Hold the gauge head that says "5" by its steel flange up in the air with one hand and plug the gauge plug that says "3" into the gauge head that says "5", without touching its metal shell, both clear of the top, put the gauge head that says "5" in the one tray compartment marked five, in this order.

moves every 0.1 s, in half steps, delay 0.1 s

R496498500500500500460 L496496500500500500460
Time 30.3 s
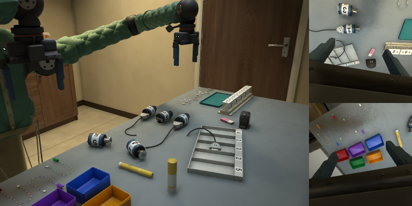C519 R426548406500600500573500568110e319513341 L534552524500600500573500568110e469515631

R502504510500504500460 L500502488500506500460
R512516526500512500460 L506512470498514498460
R525532548500522500460 L515526442498526498460e515428444
R537544570500532500460 L523536418496536498465e513382412
R541550580500536498460 L527542404496542496500e515366386
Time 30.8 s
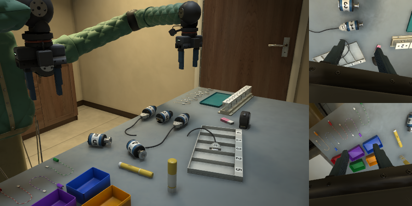C519 R430553413499600500581501559045e324514342 L537556515500600499582500557058e471508626

R543554584500538498479 L527542398496544496500e527402378
R543554582500538498500 L529542398494544496500e543456385
R543554582500538500500 L529544400492544498500e549492395
R543550586500538498500 L529544402492544498500
R541550584500538498500 L527542402494544498500
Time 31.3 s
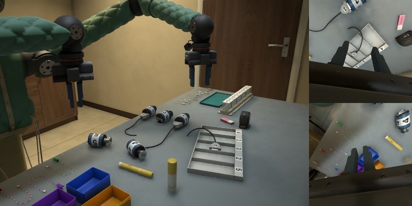C519 R442568435499600500596501528013e345514352 L545569488501600495598500521052e477488599

R541556582502538498500 L525546398494544498500
R541566580502536498500e581522553 L525556398494544498500
R539578576500534498500e579530553 L525568406494542498500
R537588572500532498500e575546549 L523580414494538498500
R527578552500524498500e556550535 L515572438494528500500
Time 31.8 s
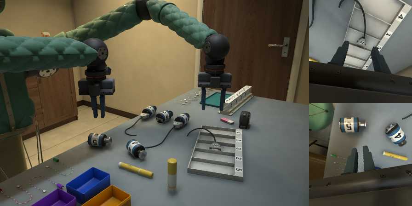C519 R454586455500600500600500495013e364518364 L553585463498600491598500482052e488492574

R512556530500514500500e536538524 L508552464496516500500
R502528512e518526510 L500524486
Re508514504 L496504498498502498500
R496498500
L498496502
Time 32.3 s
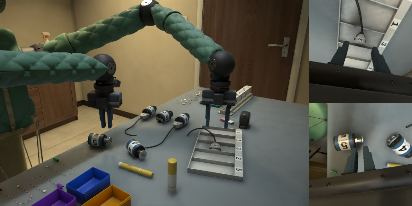C519 R457597461499600500599500486013e372524369 L554595456497599489596500472052e492498564

hold
hold
R498496500
R496494500 L496492502
hold
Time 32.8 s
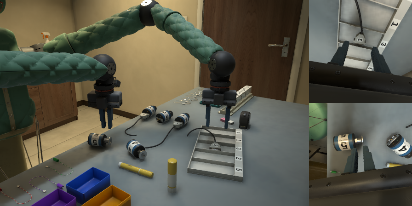C519 R457597461499600500599501486013e372524370 L555595456497599489596500472052e492498565

L496492500
hold
hold
R500496494
R500498486500500498500 L498500500502500500500
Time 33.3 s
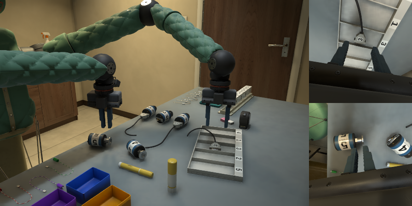C519 R457597461499600500599500486013e372524369 L554595456497599489596500472052e492498565

R502510480 L498512498502498500500
R502526478 L498530494502498500500
R502542486502498500500 L498548494
R500550494 L496560494
R498552498 L496560496
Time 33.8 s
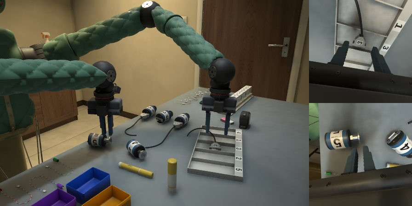C519 R458604456500600501599500487013e370527367 L555603455497600491596500473052e494500562

R496542502 L494550496
R496530504 L494534498
R496516506 L496520500
L498506500
hold
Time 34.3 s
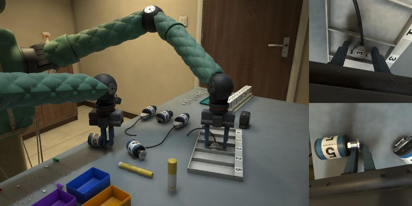C519 R458613457500600500599500487013e372533367 L554614454497600491596500473052e496505559

hold
R498498500500500500487 L496496500500500500460
L496496500500500500460
L498496500500500500460
R498496500 L498496500500500500460
L498496502500500500490
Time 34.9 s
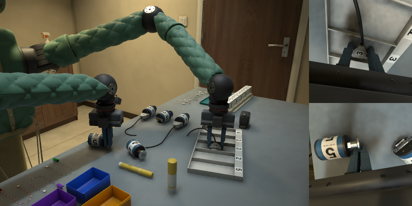C519 R458613457500600500599500487004e372533367 L554614454497600491596500473030e496505558

L496496502502500500490
L496496502502500500490
hold
L498496500
hold
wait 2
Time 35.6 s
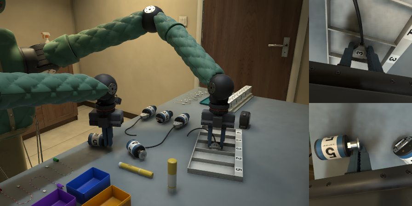C519 R458613457500600500599500487004e372533367 L554614454497600491596501473030e496505558

hold
hold
hold
L496494500
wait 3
R496482502 L496482500
R496464502 L498464500
R496434500 L498434502
R498412500500502500500 L496410502e490476500
R502396500500508500500 L494394500e488470498
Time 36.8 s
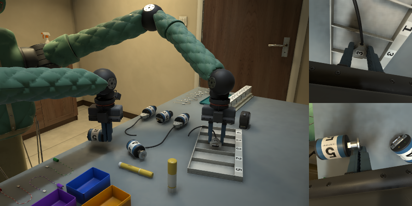C519 R458607457500600500599500487004e371530367 L554608454497600491596501473030e495502560

R506390500500518500500 L490388502500504500500e488472502
R514388498500536500500 L476388508498518500500e488478518
R522392500500550500500 L456392517496534502500e486482534
R528412500500558500500 L436408525494548502500
R526438500500560500500 L420432531492558504500
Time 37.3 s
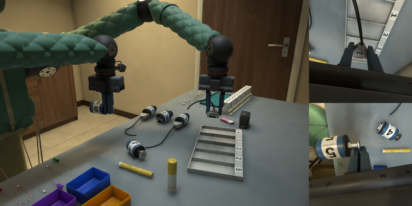C519 R461579457501600500593500463003e369514370 L550580455496599490592500461030e490493568

R528466496500562500500e516474528 L414462535492566506500
R528484496500562500500 L412482533494566508500
R528496496500562500500 L420496531496560508500
R526496498500562500500 L436496525496548506500
R526496498500562500500 L458498516498530504500
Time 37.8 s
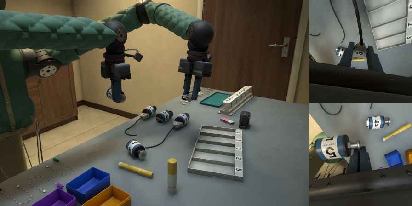C519 R469571456500600500559500419003e371506376 L529571464485598489558500419030e487497585

R526496498500560498500 L478496508498514502500
R528496498500562498500 L490496502
R526496498500562500500
R528494498500562500500
R528496500500562500500e524492534
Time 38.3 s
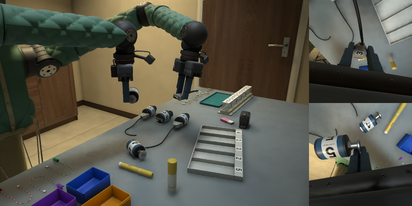C519 R477571456500600499506499400003e375502382 L524571466482598490546499411030e487500589

R526496500500562500500
R526496498500560498500 L496496502
R526496498500560498500
R528496498500562500500
R526496498500560500500
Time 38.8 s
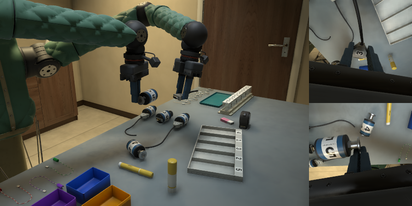C519 R485571455499600500452499412003e378498389 L524571466482598490546499411030e487500589

R524496500500558498500
R520494500500550498500
R514496498500536500500
R506496500500520500500
R502496500500508498500
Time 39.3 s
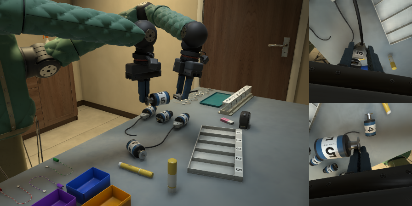C519 R491571455499600500417499444003e381495394 L524571466482598490546499411030e487500589

hold
hold
hold
L490496496502502502500
L484498492
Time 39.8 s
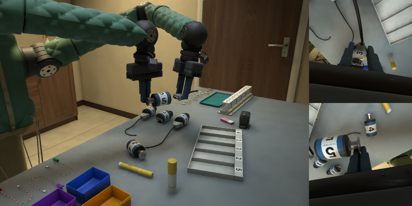C519 R492571455499600500415499447003e381495395 L524571466482598490546499411030e487500589

L480498490502502500500
L480498490502502500500
L486496494
hold
hold
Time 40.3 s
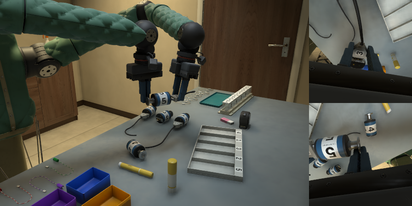C519 R492571455499600500415499447003e381495395 L520572464481598492544501410030e487498586

L496496500
L494496500
L492496498
L492496498
L490496498
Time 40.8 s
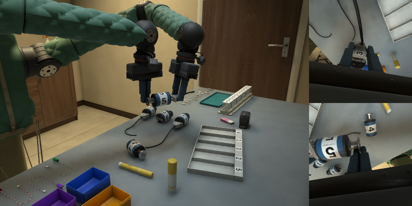C519 R492571455499600500415499447003e381495395 L520572464480598492544501410030e487498586

L490496496
L486496494500500502500
L480496492498500504500
L476496490
L472496490498502506500
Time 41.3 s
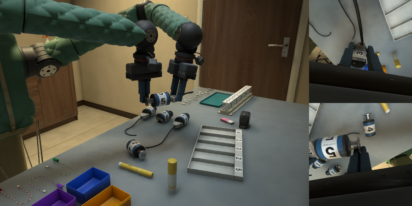C519 R491571454498600499415498447003e381495395 L518572463480598491545501411030e487498586

L472496490498502506500
L474496490
L478494492496500506500
hold
hold
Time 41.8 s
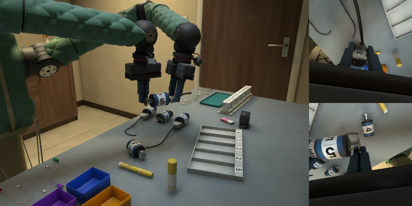C519 R491571454497600499415497447004e381495395 L516572462480598491545501410030e487498586

hold
L484494496
L490494498500500504500
L496494502500500502500
L504494504500502500500
L506496506
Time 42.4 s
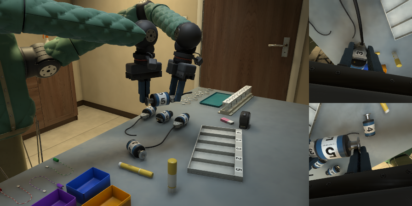C519 R491571454498600499415498447003e381495395 L517572462480598491545501411030e487498586

L506496506500500500500
L504496506
hold
hold
L500496502
L500496502502500498516
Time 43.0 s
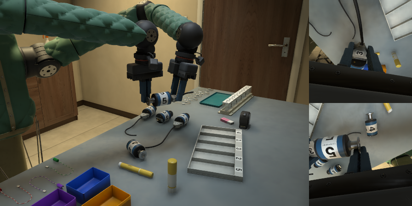C519 R492571455500600500415500447003e382495395 L518572463480598491544501410030e487498586

L498496500
L496496500
L494492500
L496482500
R500496500500502498500 L498460502
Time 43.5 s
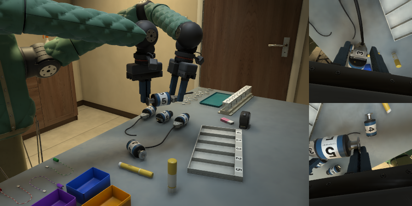C519 R492571455499600500415499447003e382495395 L518571463480598492544502410046e487497586

R504496496502506498500 L504440508
R522494484502514500500 L518428522
R542494472504526500500 L534432536
R564498461506538498500 L543456544
R577498451508546496500 L542478542
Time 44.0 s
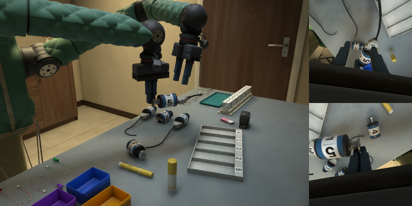C519 R499571451499600502409500459003e384497396 L524557468480598492545501410046e485495589

R585496443508550496500 L528492528
R585496443508552496500 L510494512
R583506445506550494500 L498494504
R579520447504548494500
R565540455504540494500
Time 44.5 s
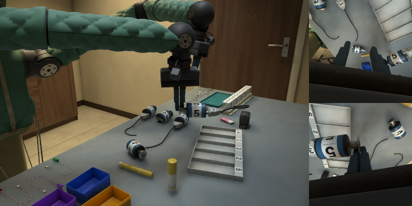C519 R522573436504600509400503503003e393507404 L529555473480598492544502410046e485497592

R546562469502530494500
R524582482500518496500
R508592492
R498588500 L496496500
R496572500
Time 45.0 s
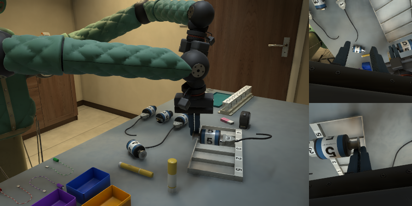C519 R531593430508599510403505522003e400522410 L529555473480598492544502410046e485497592

R496544500
R496522502500500498500
hold
R496498500
hold
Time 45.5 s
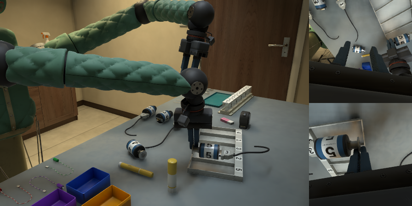C519 R531602431508599510403506522003e401528408 L529555473480598492544502410046e485497593

hold
hold
R496508500498500500500
R494522498496498502500
R494534498496498502500
R496536498
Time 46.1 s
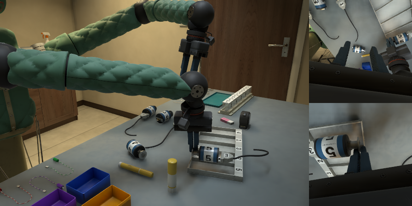C519 R531605430507599508402505521003e401529409 L529555473480598492544502410046e485497592

R496528498498500500500
R496516500500500500510
R496504500500500500500
R496498500
hold
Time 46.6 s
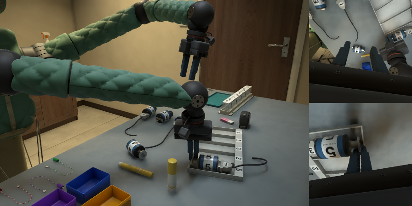C519 R531612430506600508402504521013e402534410 L529555473480598492544502410046e485497592

hold
hold
R496486500
R496470500
R496442500
R496418500
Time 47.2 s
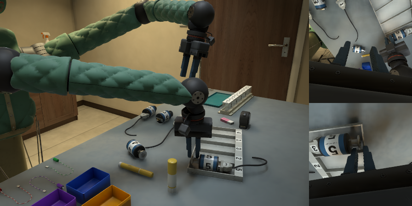C519 R531608430506600508402504521013e402532410 L529555473480598492544502410046e485497592

R496400500e510472534
R496398500
R496412500
R496438500
R496466500
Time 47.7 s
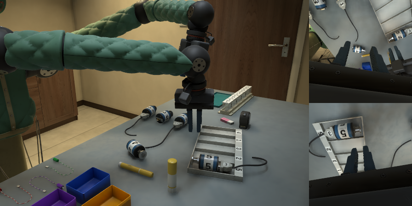C519 R531585430506600508402504521013e400520412 L529555473480598492544502410046e485497592

hold
hold
R496496500
hold
hold
hold
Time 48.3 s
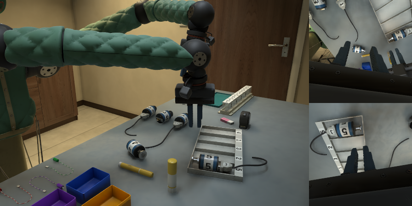C519 R531583430506600508402504521013e400518412 L529555473480598492544502410046e485497592

hold
hold
hold
hold
hold
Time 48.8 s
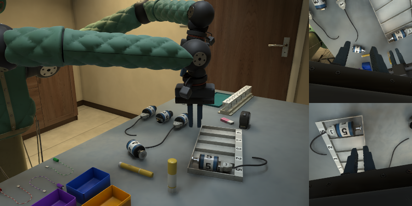C519 R531583430506600508402504521013e400518412 L529555473480598492544502410046e485497592

hold
hold
hold
hold
hold
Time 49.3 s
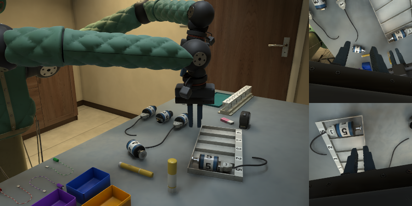C519 R531583430506600508402504521013e400518412 L529555473480598492544502410046e485497592

done
